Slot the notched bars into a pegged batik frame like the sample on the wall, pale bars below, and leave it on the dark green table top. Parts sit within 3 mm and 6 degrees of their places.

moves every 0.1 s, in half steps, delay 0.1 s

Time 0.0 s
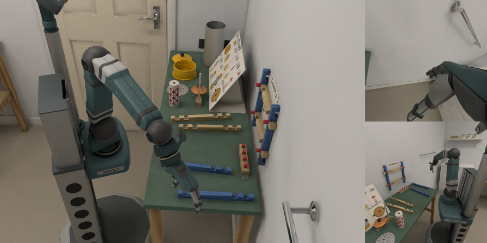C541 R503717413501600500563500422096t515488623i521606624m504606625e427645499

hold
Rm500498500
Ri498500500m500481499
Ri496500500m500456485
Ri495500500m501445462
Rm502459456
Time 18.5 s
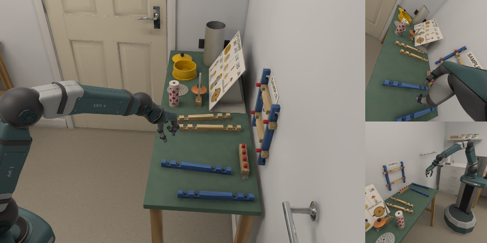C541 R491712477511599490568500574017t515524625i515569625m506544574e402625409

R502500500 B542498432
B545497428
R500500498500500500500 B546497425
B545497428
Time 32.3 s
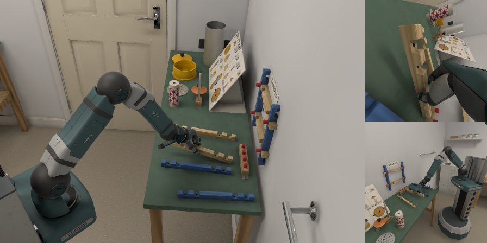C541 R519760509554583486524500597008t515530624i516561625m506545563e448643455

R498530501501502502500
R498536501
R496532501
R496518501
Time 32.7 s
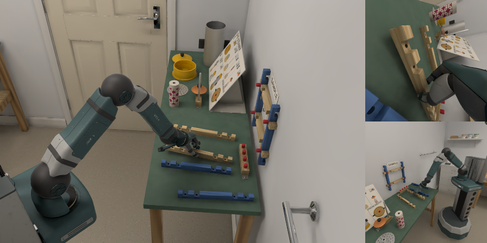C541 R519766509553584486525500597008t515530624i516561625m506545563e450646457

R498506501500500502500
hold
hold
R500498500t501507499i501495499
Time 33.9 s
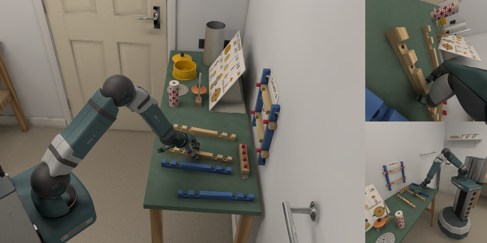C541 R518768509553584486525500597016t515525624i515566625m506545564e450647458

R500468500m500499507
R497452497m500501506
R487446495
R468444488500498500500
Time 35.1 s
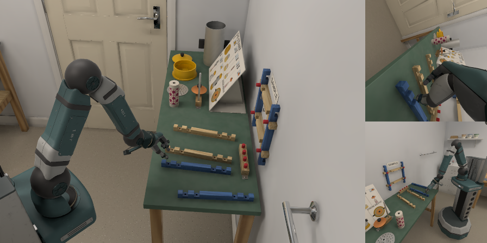C541 R484755496554584492515500599017t515525624i516569625m507544574e430627446

R490520498
hold
hold
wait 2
R500516500
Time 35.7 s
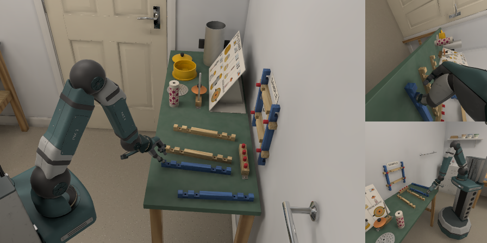C541 R481759495553584492515500599017t515525624i516569625m507544574e432629449

R500534500t501505500i500495500
R500542500
R500538500t500505500i499495500
R500522500t500504500i500495500
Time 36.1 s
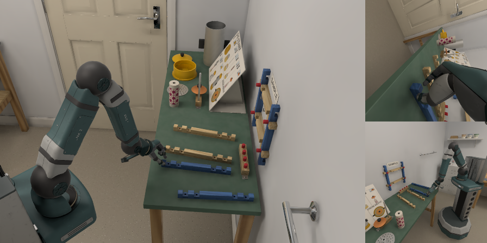C541 R482763495553584492515500599013t515527624i516567626m507544574e436633453

Rt500500499i500499500
Rt501504499i501495499m500500499
Rt501506499i501494498m500500497
R500496500
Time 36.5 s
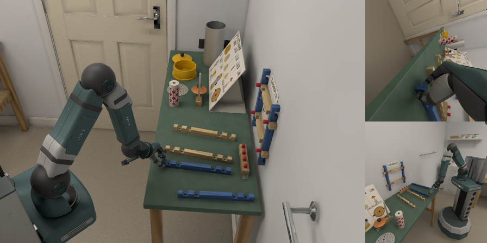C541 R482767495553584492515500599008t515530624i516562625m507544573e438635455

R500478500t500506499i501494499m500500497
R500454500m500500497
R498428500m500500497
R498408500i500494498m500500497
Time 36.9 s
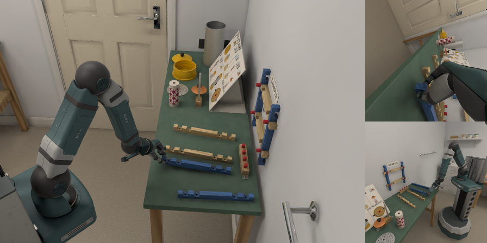C541 R482761496553584492515500599007t515531624i516562626m507544569e434632452

R500392498
R500382498m500500497
R500376498
R502374500
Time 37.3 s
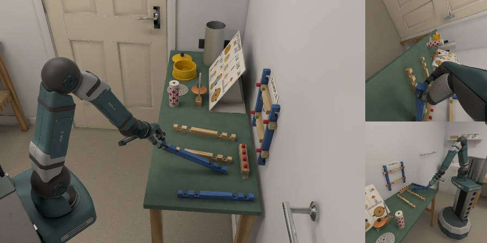C541 R481737495553584492515500599007t515531624i515562625m507544566e419620436

R502374500
R502376500
R502378499
R500388498
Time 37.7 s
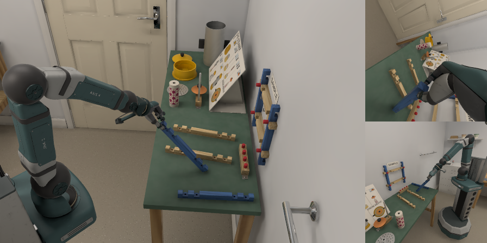C541 R481710496553584492515500599007t515531624i515562625m507544565e403615419

R502412499
R505436497
R513452489501508504500
R525456475501518511500
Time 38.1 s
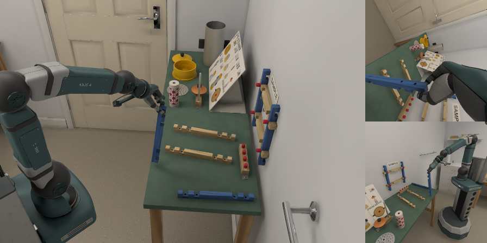C541 R482692495553584492516500599007t515531624i515562625m507544565e395615411

R542446457504530516500
R554436442505540520500
R560434428509546523500
R560438418511550521500
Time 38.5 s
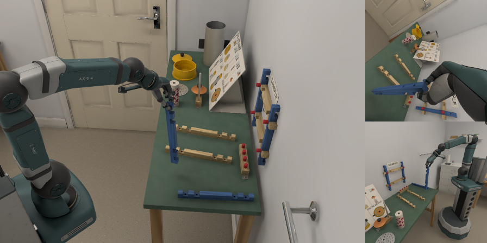C541 R489682487541590485535500594007t515531624i515562625m507544565e394616411

R556442409512552519500
R551448404512552518500
R548454399513552516500
R545458396515554514500
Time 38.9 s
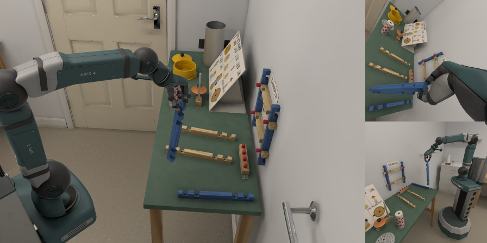C541 R500668467518597482570500571007t515531624i515562625m507544565e394615412

R542462393516554510500
R538464390516554508500
R534466389516554508500
R534468389517554506500
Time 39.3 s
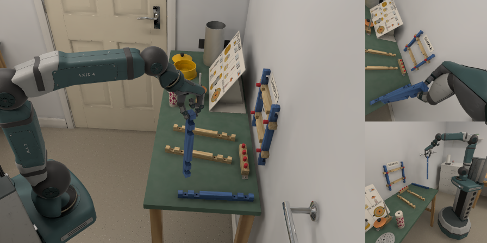C541 R507660446504599491593500538007t515531624i515562625m507544565e394615414

R533470387517554504500
R530472382516554502500
R525478378516554500500
R518484373515554498500
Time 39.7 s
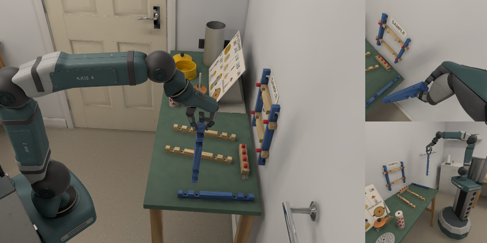C541 R513654424500600503600500499007t515531624i515562625m507544565e396615415

R509496374513548497500
R501506383509542496500
R497510408505530497500
R495510437502518499500
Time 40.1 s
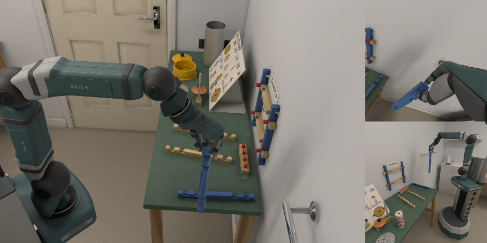C541 R514653400504599512594500466007t515531624i515562625m507544565e397615416

R497508464500508500500
hold
hold
hold
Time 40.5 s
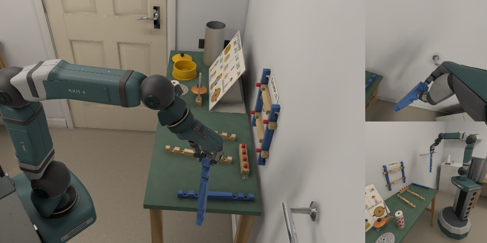C541 R514654394505599512592500461007t515531624i515562625m507544565e398615416

hold
B500500504
B500500510
B500500517
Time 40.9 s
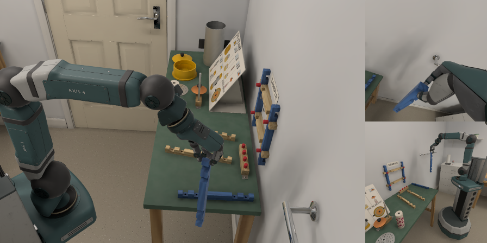C541 R514654395505599512592500462007t515531624i515562625m507544565e398615416

B500500523
B500500530
R500498502 B500500537
B501500543
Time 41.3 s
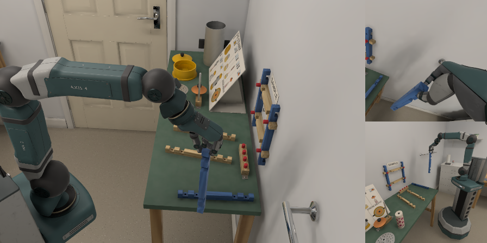C541 R514654405504599513595500469007t515531624i515562625m507544565e397615416

B501500548
B501500555
R500500500 B500500560
R500500502t501507498i501495499m500501499 B500500564
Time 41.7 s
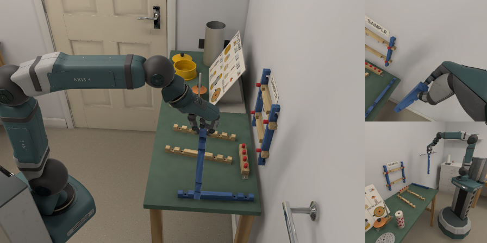C541 R513654424502599513599500484007t515531624i515562625m507544565e395615417

B501500568
B501500572
B501500576
B501500579
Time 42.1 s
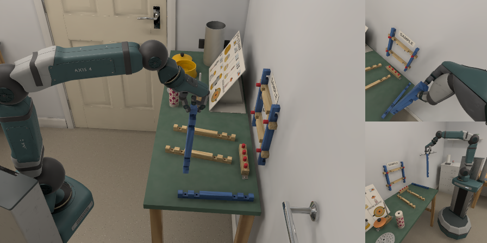C541 R506654450499599513600500505007t515532624i516563626m507545564e392615418

B501500581
B501500583
B501499584
B501499585
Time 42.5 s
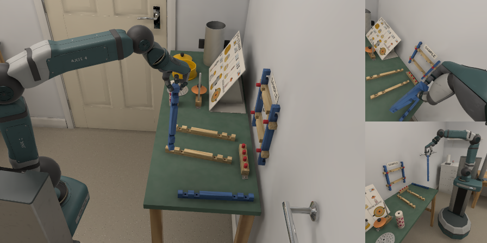C541 R492654477496599513596500529007t515532624i516563626m507545564e389615419

B501499585
B501499585
B501499585
B502499582
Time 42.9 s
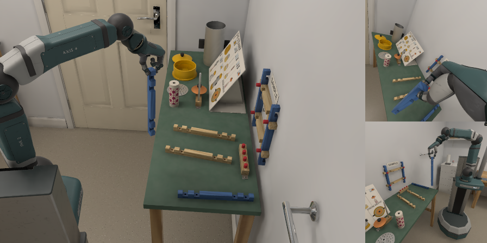C541 R470654501493599511585500552007t515532624i516563626m507545564e385615419

B502499581
B501499578
B501499575
B501499570
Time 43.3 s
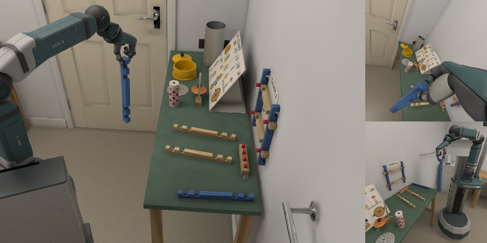C541 R445654518490599509570500571007t515532624i516563626m507545564e382615418

B501499567
B501499563
B501499558
B501499552
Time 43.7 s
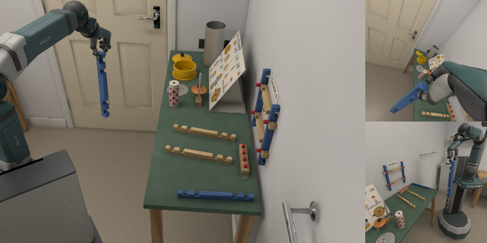C541 R424654526489599507557500582007t515532624i516563626m507545564e380615416

B501499546
R500500500 B501499540
B501499534
B501499527
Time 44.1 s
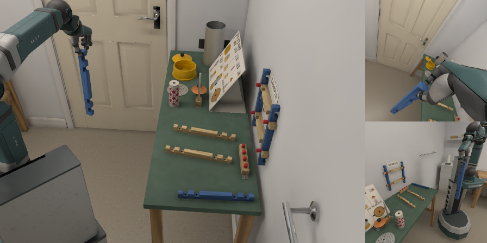C541 R405654530488599506543500590007t515532624i516563626m507545564e378615415

R502498500 B500498521
B500498514
B501498506
R500500500 B503498499
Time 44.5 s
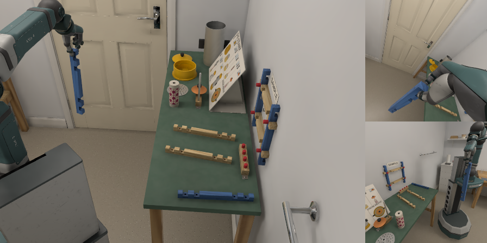C541 R398654530488599505539500592007t515532624i516563626m507545564e378615414

B507498494
B513498488
B519498485
B526498483
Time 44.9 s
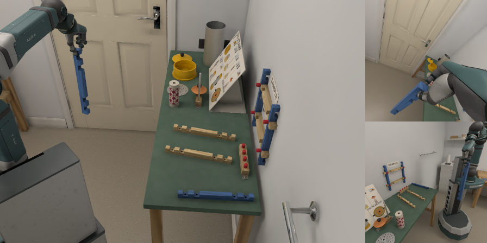C541 R402654532488599506543500590007t515532624i516563626m507545564e376615417

Rt501505499 B532499479
B538499475
R501500502 B543499468
R502500500500502500500 B548499461
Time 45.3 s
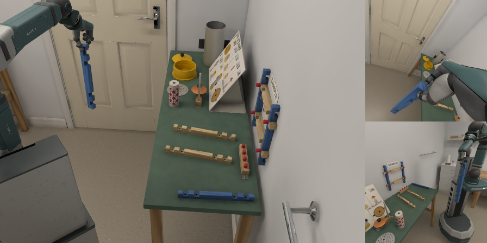C541 R407654541489599507552500585007t516531624i516562626m507545564e369615428

B552499455
B557498448
B560498442
B564498438
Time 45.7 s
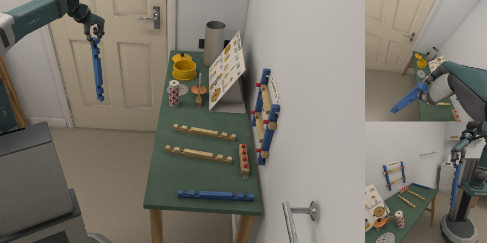C541 R415654555490599509566500575007t516531624i516562626m507545564e359615448

R502500500 B566498434
R502500500 B568497428
B570497424
B572496423
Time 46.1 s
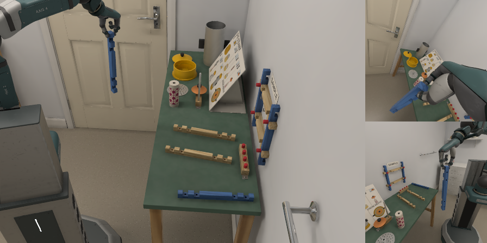C541 R429654569492599511581500559007t516531624i516562626m507545564e352615476

R502500500 B573496421
B573496420
B573495420
B572495419
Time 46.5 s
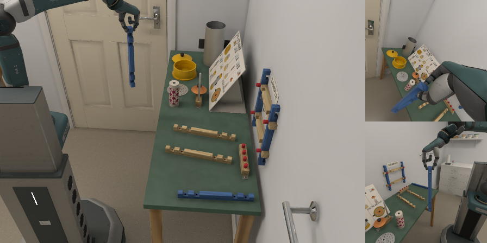C541 R447654581495599512592500539007t516531624i516562626m507545564e351615509

B570495422
B568495425
B566495428
B564496432
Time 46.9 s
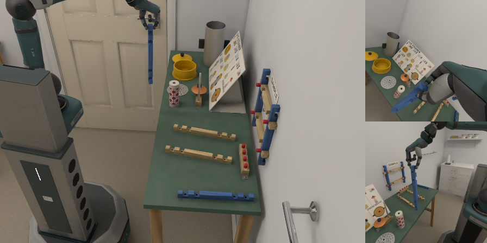C541 R466654586497599513598500518007t516531624i516562626m507545564e357615539

B560496436
B556496439
B551497444
B546497451
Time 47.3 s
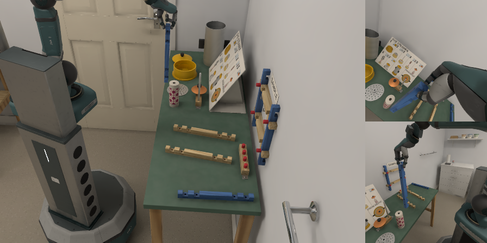C541 R486654588500599513600500496007t516531624i516562626m507545564e369615564

B541498456
B536498463
R500500500 B531498470
B525499476
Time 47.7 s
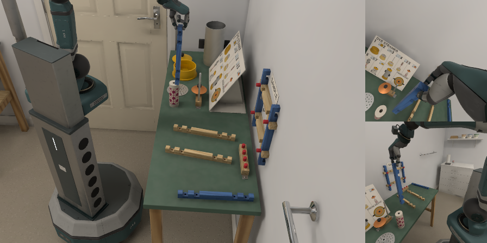C541 R498654586502599513599500483007t516531624i516562626m507545564e379615579

B518499484
R498498500 B512499489
B506499494
hold
